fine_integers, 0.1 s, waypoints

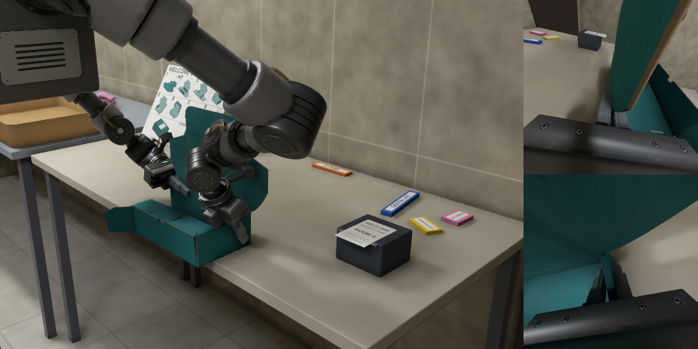R 460 -119 811, 47 3 -88, 3 -100 -1, 16. L 479 100 852, 3 -95 -30, -100 -2 -4, 3. Base. Camera -260 -966 1353, 64 69 -34, 73 -68 0
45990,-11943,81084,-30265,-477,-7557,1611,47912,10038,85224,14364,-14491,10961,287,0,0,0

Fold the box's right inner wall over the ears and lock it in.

46074,-11758,81603,-30195,-620,-8074,975,48009,10075,85011,14288,-14619,10984,38,-1,-3,-3
